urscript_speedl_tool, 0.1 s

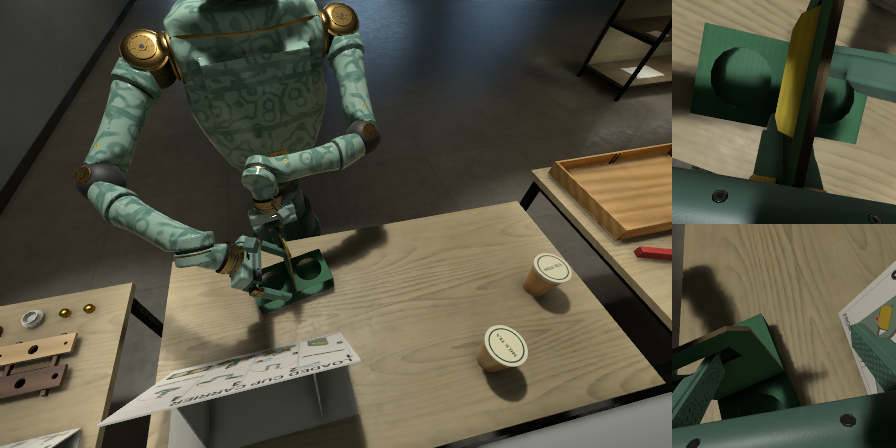R -130 639 381, 72 68 13, 19 -1 -98, 110. L -152 682 491, 14 94 -32, -92 0 -39, 4. Base. Camera 826, -1 77 64, 100 1 0

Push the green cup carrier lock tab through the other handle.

speedl(in_tool([-0.033, 0.012, -0.041, 0.00, 0.00, 0.00]), a=5) # right
rq_move(0) # right
speedl(in_tool([0.000, 0.000, 0.000, 0.00, 0.00, 0.00]), a=5) # left
rq_move(243) # left
set_base([0.000, 0.000, 0.00])
